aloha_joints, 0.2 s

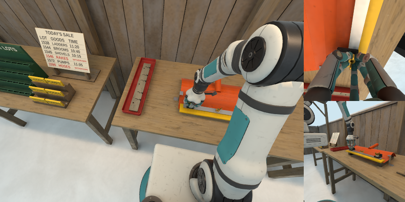R joints -6 23 125 0 32 -130, 479 48 102, 0 -1 -100, -73 68 0, 12, tips 0 -20 148, 11 -5 148, 5 7 151, -8 10 148, -21 -7 146. Torso joints 751. Base. Camera 9 201 833, 52 10 -85, 20 -98 0
[-0.113, 0.407, 2.179, -0.008, 0.559, -2.267, 0.07, 0.000, -0.020, 0.148, 0.011, -0.005, 0.148, 0.005, 0.007, 0.151, -0.008, 0.010, 0.148, -0.021, -0.007, 0.146, 0.751, 0.000, 0.000, 0.000]

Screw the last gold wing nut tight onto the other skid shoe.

[-0.113, 0.409, 2.178, -0.008, 0.557, -2.268, 0.00, 0.000, -0.010, 0.141, -0.006, 0.002, 0.137, -0.009, -0.013, 0.137, 0.003, -0.005, 0.137, -0.005, -0.002, 0.138, 0.751, 0.000, 0.000, 0.000]
